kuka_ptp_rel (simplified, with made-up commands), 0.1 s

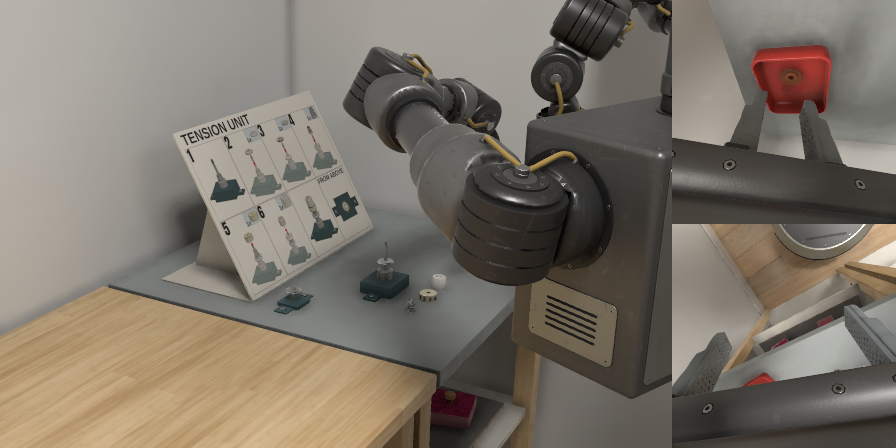R joints 125 16 -93 139 -69 35 -149, 306 -124 191, -10 -10 -99, -10 99 -9, 110. L joints 102 -16 -111 70 -43 12 106, 532 -214 67, 10 -45 -89, 98 21 1, 33. Torso joints 683. Camera -559 951 637, 76 -57 -33, -60 -80 1

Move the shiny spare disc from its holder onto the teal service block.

L: PTP_REL {A1 0.11, A2 -0.02, A3 0.10, A4 -0.02, A5 -0.08, A6 0.08, A7 0.03}
